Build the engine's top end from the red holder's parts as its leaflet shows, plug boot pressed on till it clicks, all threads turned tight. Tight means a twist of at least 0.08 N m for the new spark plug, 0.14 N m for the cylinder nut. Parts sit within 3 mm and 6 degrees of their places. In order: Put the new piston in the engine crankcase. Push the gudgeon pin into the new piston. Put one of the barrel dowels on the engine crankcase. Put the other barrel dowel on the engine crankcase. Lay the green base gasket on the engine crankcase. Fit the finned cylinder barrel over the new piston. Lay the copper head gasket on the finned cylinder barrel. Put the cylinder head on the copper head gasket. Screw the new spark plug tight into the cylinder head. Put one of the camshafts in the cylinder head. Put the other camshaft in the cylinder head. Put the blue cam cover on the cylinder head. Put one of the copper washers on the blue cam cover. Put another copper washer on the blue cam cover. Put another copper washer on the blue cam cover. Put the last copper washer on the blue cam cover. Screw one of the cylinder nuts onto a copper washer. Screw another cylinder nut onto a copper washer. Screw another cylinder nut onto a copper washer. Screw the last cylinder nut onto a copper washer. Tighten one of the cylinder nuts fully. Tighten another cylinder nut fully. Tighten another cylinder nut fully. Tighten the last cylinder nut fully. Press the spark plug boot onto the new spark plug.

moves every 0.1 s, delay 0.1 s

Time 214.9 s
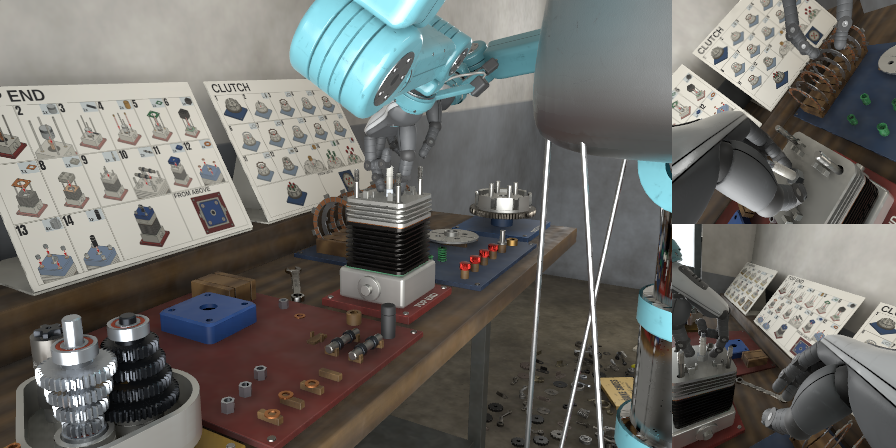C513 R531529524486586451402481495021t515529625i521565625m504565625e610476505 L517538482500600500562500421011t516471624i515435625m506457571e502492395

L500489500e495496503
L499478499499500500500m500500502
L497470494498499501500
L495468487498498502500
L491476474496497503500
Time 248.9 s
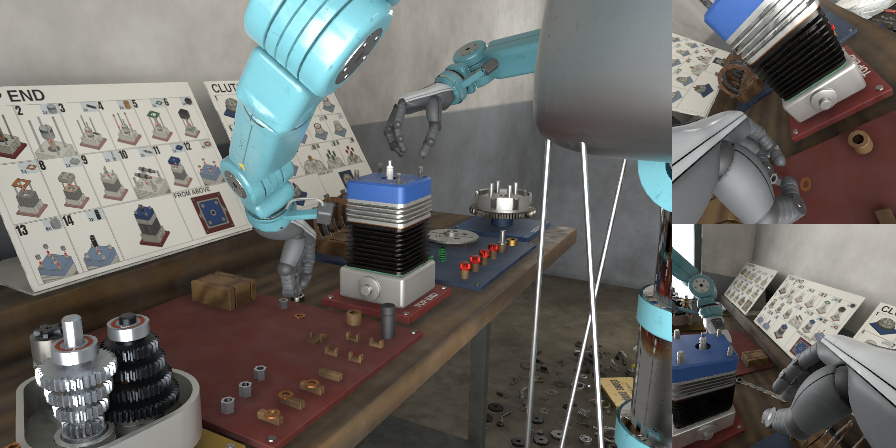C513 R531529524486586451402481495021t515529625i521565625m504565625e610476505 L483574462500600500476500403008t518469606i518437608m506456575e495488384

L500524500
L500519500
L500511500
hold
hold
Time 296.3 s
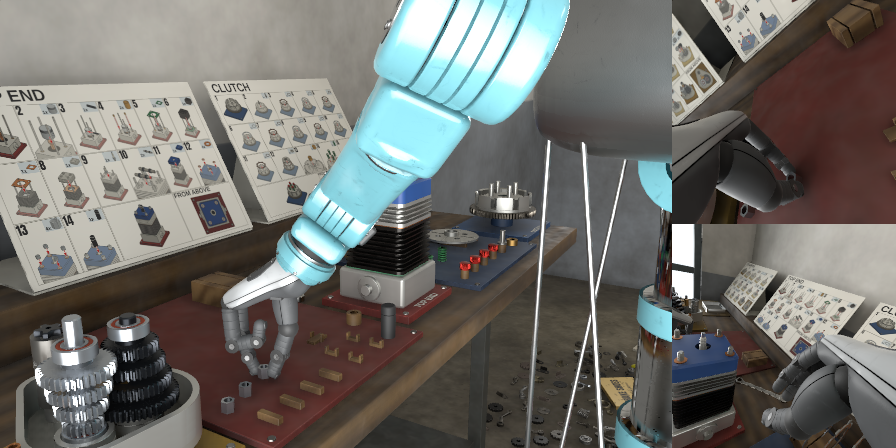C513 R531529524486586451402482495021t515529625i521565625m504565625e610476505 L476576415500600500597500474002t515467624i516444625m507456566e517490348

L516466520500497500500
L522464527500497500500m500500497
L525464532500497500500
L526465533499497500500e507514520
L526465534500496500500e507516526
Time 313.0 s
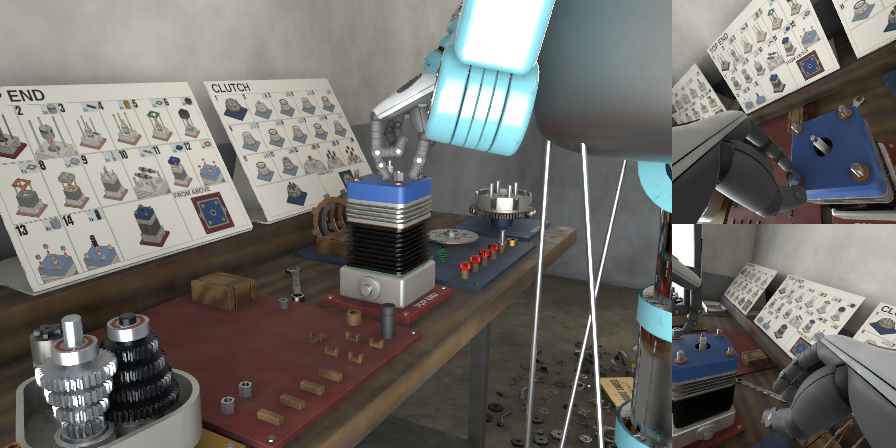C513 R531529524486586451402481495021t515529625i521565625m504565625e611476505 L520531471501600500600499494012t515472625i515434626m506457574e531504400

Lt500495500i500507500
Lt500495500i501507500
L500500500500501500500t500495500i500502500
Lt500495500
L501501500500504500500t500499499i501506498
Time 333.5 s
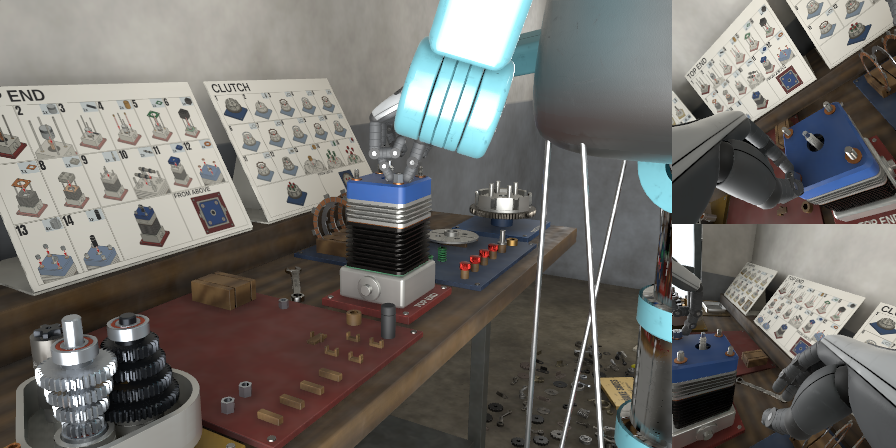C513 R531529524486586451402481495021t515529625i521565625m504565625e611476505 L520532471500600500593500464002t515465624i516440625m506456574e521502393

L499500499500546500500m500500497e455482470
L499500499500550499500t501486495i502514495m500500497
L500500500500551499500m500500497
L500500500500552499500m500500497
L500500500500552499500m500500497
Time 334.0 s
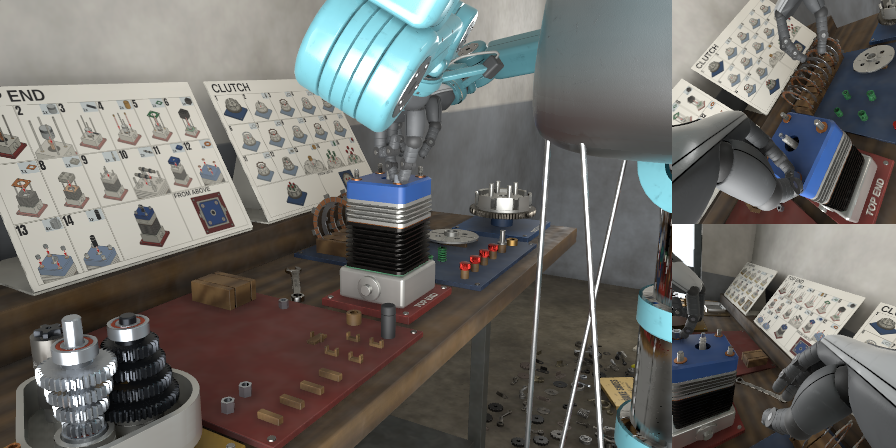C513 R531529524486586451402481495021t515529625i521565625m504565625e611476505 L520532471499600499532500405000t516464624i516441625m506456569e497489380

L500500499500551499500
L499500499500551499500m500500497
L499500500500550499500
L499500500500549499500
L499500500500550499500t502487496m500500497
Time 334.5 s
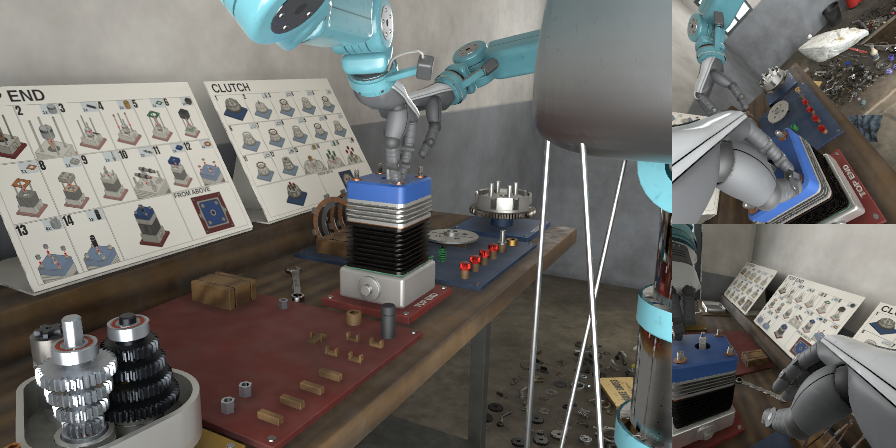C513 R531529524486586451402482495021t515529625i521565625m504565625e611476505 L520532470500600500442500419000t515463624i516441625m506456565e482473386

L499500500500551500500
L499500500500551500500
L500500500500552500500
L500500500500552500500
L500500500500551500500
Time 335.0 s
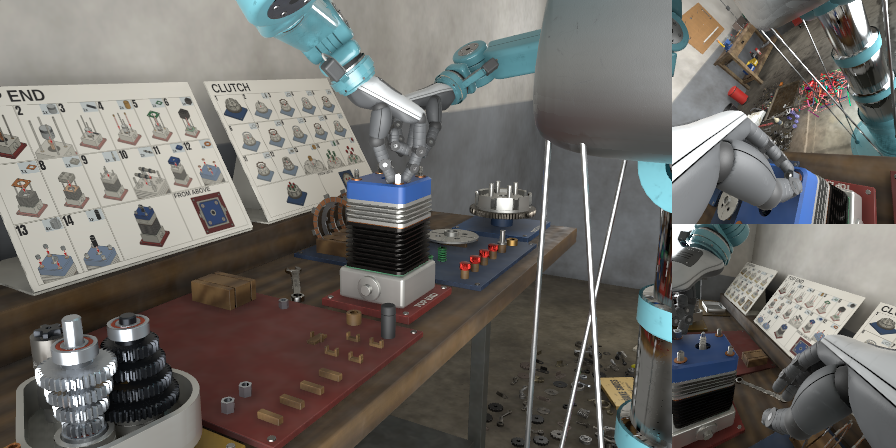C513 R531529524486586451402482495021t515529625i521565625m504565625e611476505 L519532471500600500400500500000t515463624i516441625m507456563e485471408

L500500500500551501500
L500500500500552501500
L500500500500552501500
L500500500500551500500e516485533
L501500500500551500500e511476532
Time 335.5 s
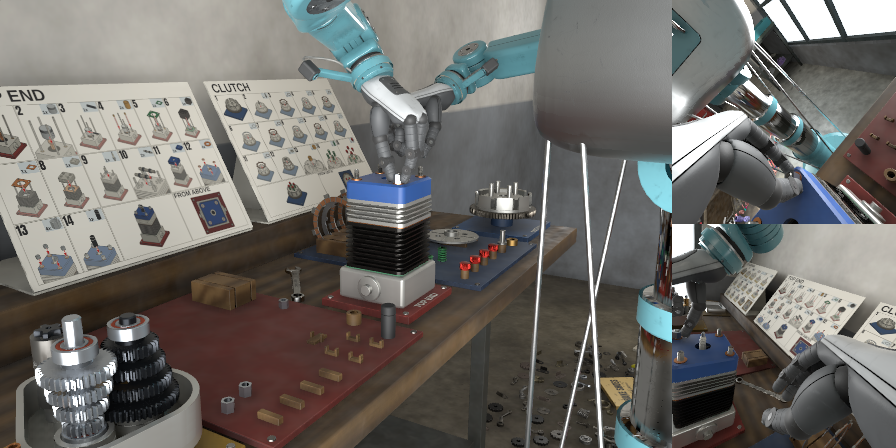C513 R531529524486586451402482495021t515529625i521565625m504565625e611476505 L520532471501600500442500582000t515464624i516441625m507456563e495466429

L500500500500549501500e509475527
L500500500500532501500
hold
L499500500
hold
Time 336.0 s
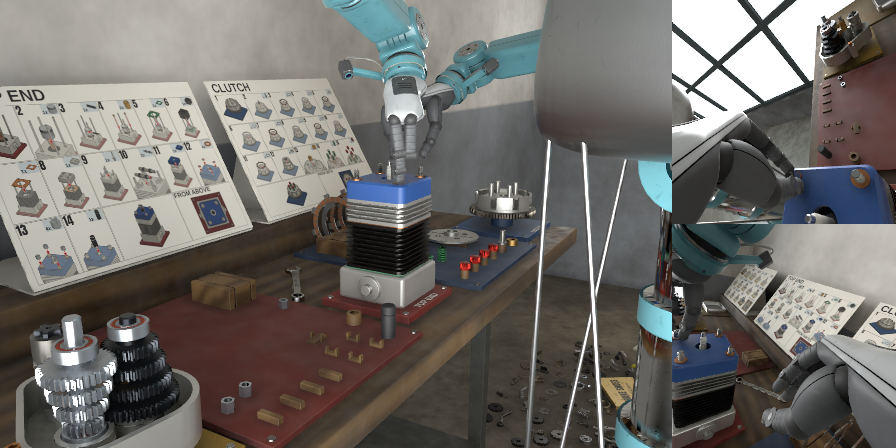C513 R531529524486586451402481495021t515529625i521565625m504565625e611476505 L520532471500600500496500600001t517464624i516441625m507456563e497460436

Lt500489496i502511496m500499500
L499500500500498500500t500496499i501504499m500499500
L499500500500495500500t500501500i500499500m500501500
L499500500500489500500t500501500i500499500m500501500
L499500500500481500500t500502500i500498500
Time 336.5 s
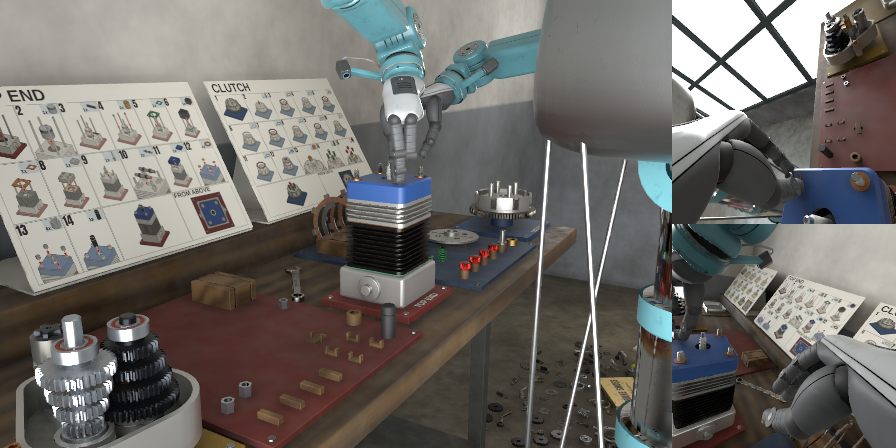C513 R531529524486586451402481495021t515529625i521565625m504565625e611476505 L519532471500600500488500599003t516465624i516439625m507456563e497460435

L500500499500468500500t501502500i500498500e490502489
L500500499500456500500t501504500i500497500
L499500499500449499500t500503500i499498500
L500500500500448499500t499503500m500500502
L500500500500448500500t499502500m500501506e478505462
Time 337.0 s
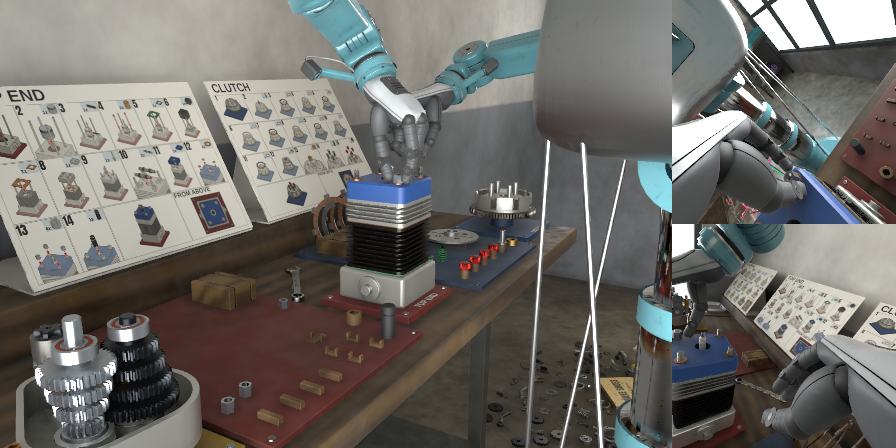C513 R531529524486586451402481495021t515529625i521565625m504565625e611476505 L519532471500600500420500561008t517469624i515436625m507456563e489464424

L500500500500448500500i500499500m500501505
L500500499500448500500t499501500m500500508
L500500499500448500500e482500454
L500500499501448500500
L501501499501449500500m499500502
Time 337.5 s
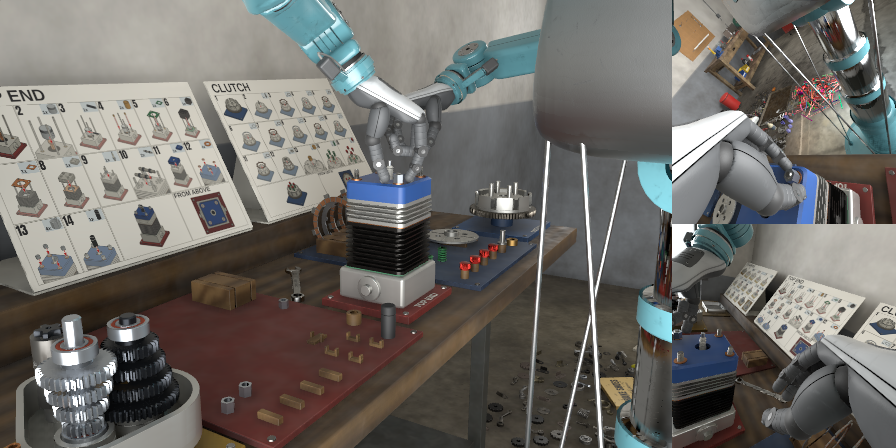C513 R531529524486586451402481495021t515529625i521565625m504565625e611476505 L519532471499600499405499468010t516471624i515435625m507457572e479464401

L502500499501450499500m499500502e498507460
L502499499500452499500e508521462
L500491499500466499500
L498480499501484500500e501502486
L490480489500491500500
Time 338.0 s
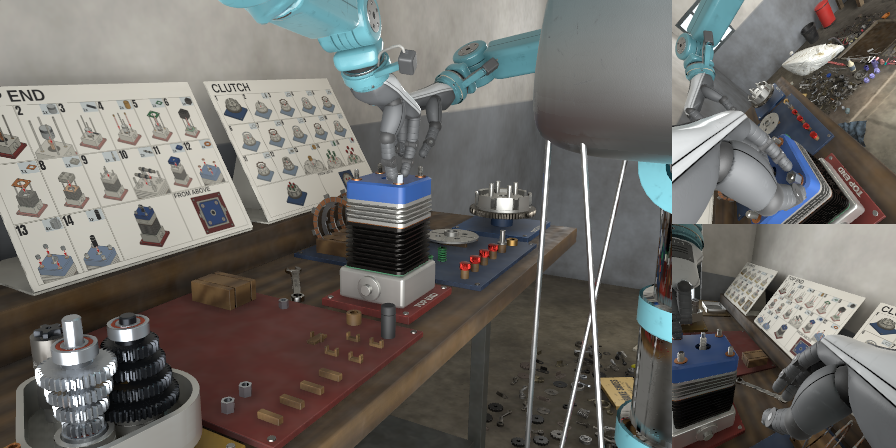C513 R531529524486586451402481495021t515529625i521565625m504565625e611476505 L519528470500600500447500415010t515471624i515435625m506457574e479469385

L481488473500487500500
L474500464500483500500
L473509462500482500500
L474518463500481500500
L475526465500481500500
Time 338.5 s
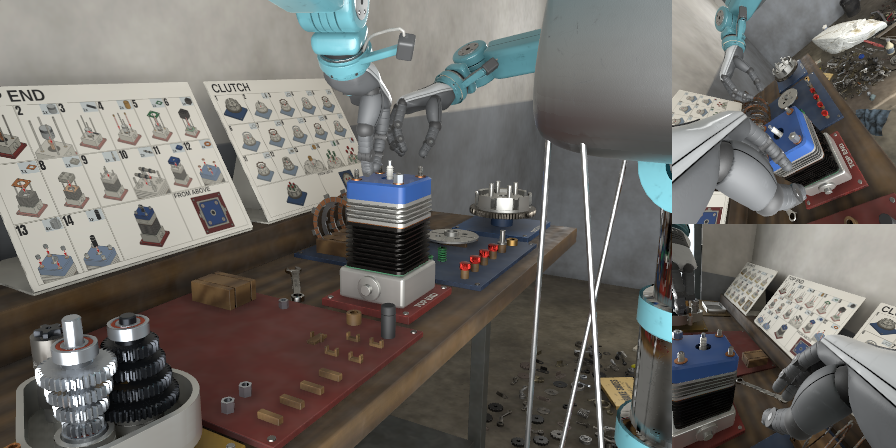C513 R531529524486586451402481495021t515529625i521565625m504565625e611476505 L507529453500600500475500403010t515471624i515435625m506457574e478460364

L475530465499481500500
L474530464499481500500
L474530465500481500500
L475530465500481500500
L475530465500481500500
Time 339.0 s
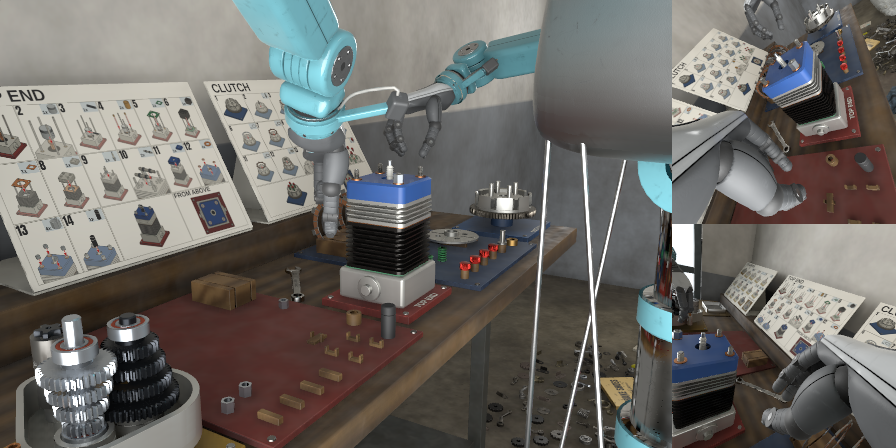C513 R531529524486586451402481495021t515529625i521565625m504565625e611476505 L493545433501600500510500400010t515471624i515435625m506457574e483456351

L474530465500481501500
L474530465500481501500
L475530466500481500500
L476530466500481500500
L477528468500482500500
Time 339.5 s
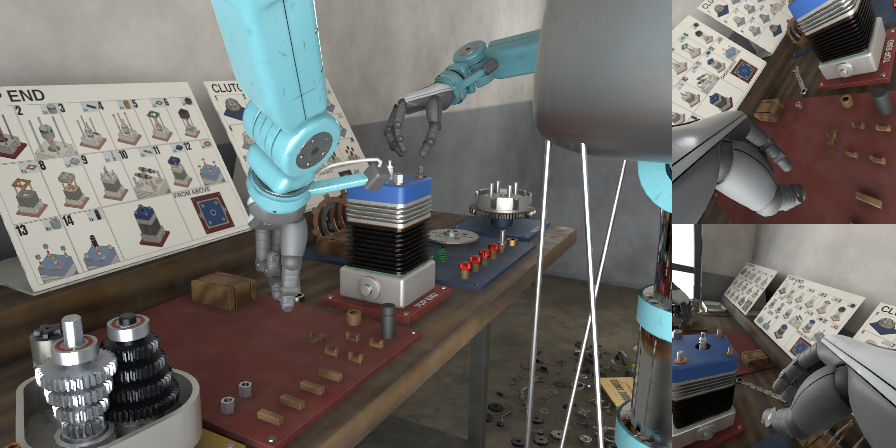C513 R531529524486586451402481495021t515529625i521565625m504565625e611476505 L479561415501600500543500410010t515471624i515435625m506457574e491461342

L480523473500485501500
L485518479499488501500
L491511487499493500500
L497505495
hold
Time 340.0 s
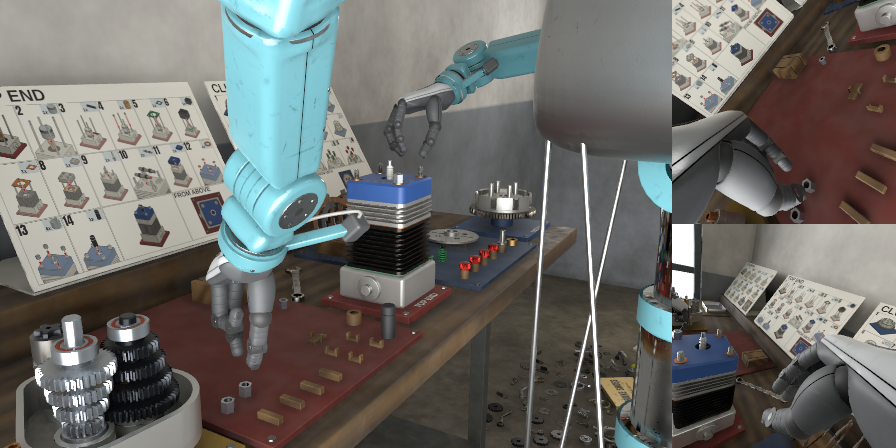C513 R531529524486586451402481495021t515529625i521565625m504565625e611476505 L472569405501600500559499419010t515471624i515435625m506457574e497466339

hold
L500509500500506500500
L499519500500511500500
L499523500500508500500
L499521500
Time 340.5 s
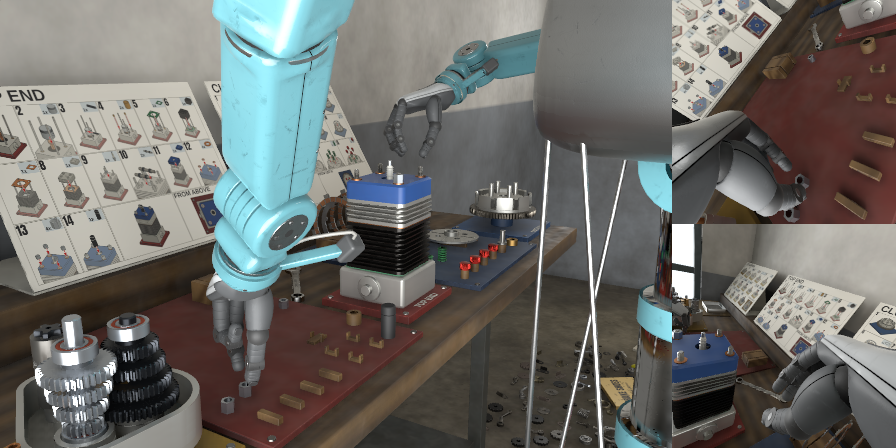C513 R531529524486586451402482495021t515529625i521565625m504565625e611476505 L472576405501600500550499414010t515471624i515435625m506457574e498471342

L501513500500501500500
hold
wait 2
Lt500495500i500504500
hold
hold
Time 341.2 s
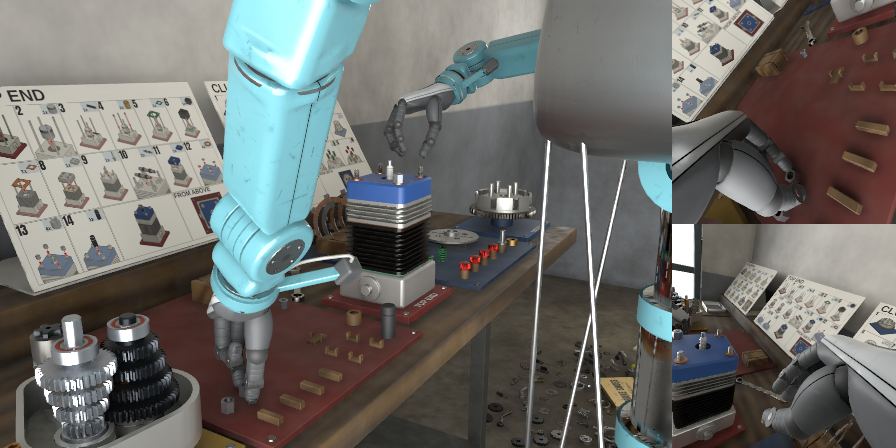C513 R531529524486586451402481495021t515529625i521565625m504565625e611476505 L472578405500600500549500413009t515470625i515436625m506457574e499473343

Lt500495500i501505500
L501503499t500495500i501505500
Li501506500
Lt500499499i500502499
Lt500495498i501507498m500500499
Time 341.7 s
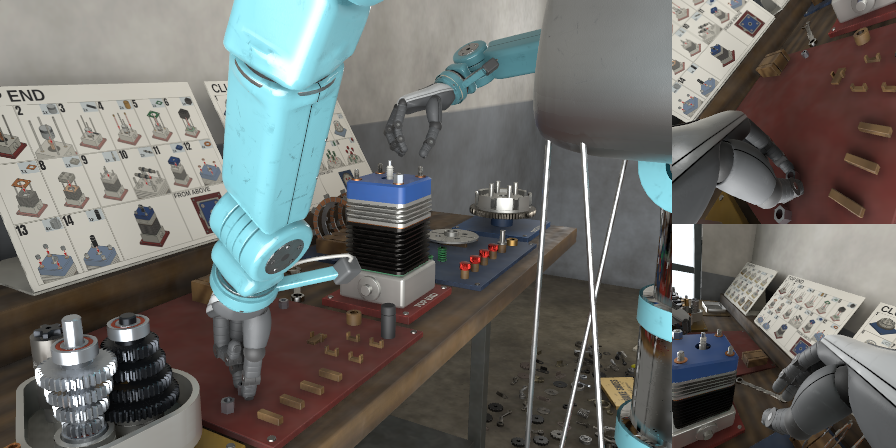C513 R531529524486586451402481495021t515529625i521565625m504565625e611476505 L472578406500600500549500413002t515465625i516439626m506457574e499473343

Lt501490496i502511496m501500497
Lt501487496i502514495
Lm500500497
Lm500500497
Lm500500497
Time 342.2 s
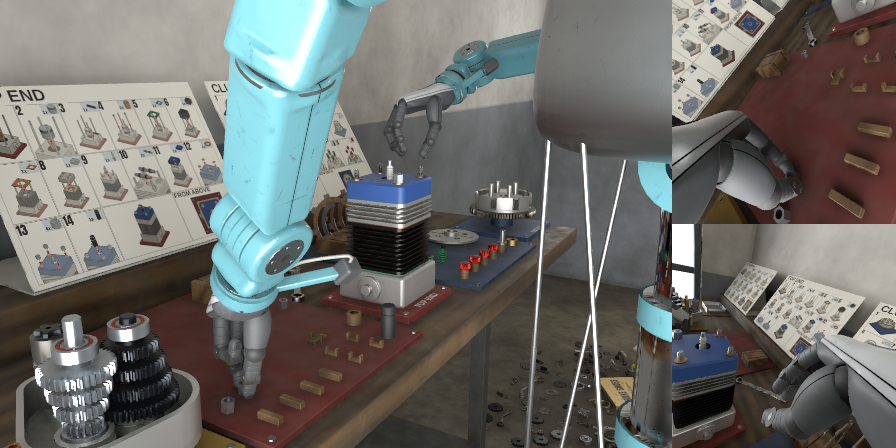C513 R531529524486586451402481495021t515529625i521565625m504565625e611476505 L472578406500600500549500413000t516463624i516440625m506456571e499474343

Lm500500497
Lm500500497
L502496499499499500500
L502486501499498500500m500500497
L504475510500495500500
L511471522500491500500e489485499
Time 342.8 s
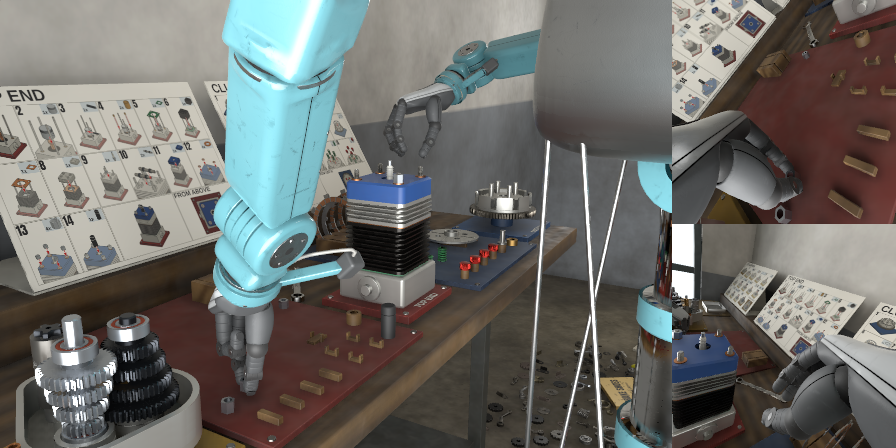C513 R531529524486586451402481495021t515529625i521565625m504565625e611476505 L472574406500600500551500414000t515463624i516441625m507456566e497470341

L516470532500488500500m500499498
L518471537500488500500
L519473539500488500500
L519474540500488500500
L519473540500488500500
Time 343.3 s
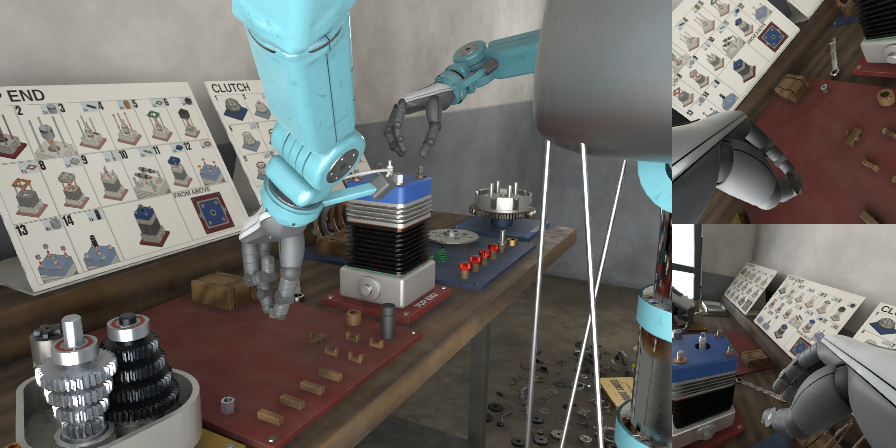C513 R531529524486586451402482495021t515529625i521565625m504565625e611476505 L481559425500600500569500427000t515463624i516441625m507455563e496473346

L519473539500488500500
L519473539500488500500
L519473540500488500500e511530535
L518473540500488500500
L518473540500488500500
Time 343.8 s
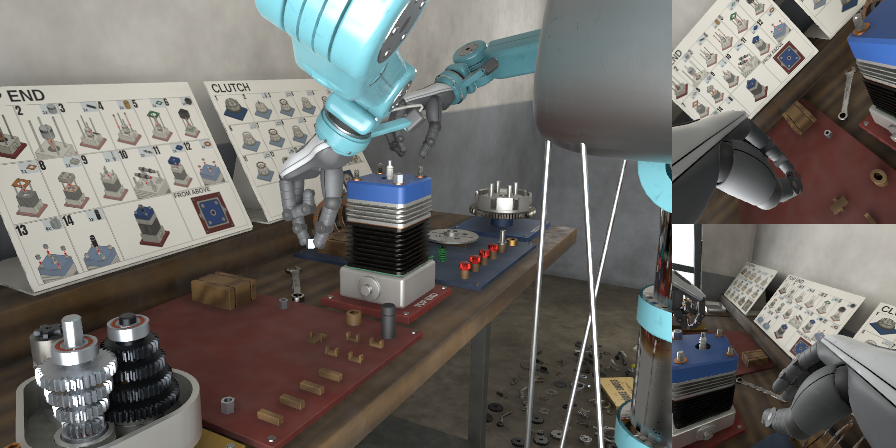C513 R531529524486586451402482495021t515529625i521565625m504565625e611476505 L492544446500600500583500444000t515463624i516441625m507455563e502488362

L519473539500487500500
L519473539499487500500
L519474539499488500500
L519473540500488500500
L519476541500488500500e517502560
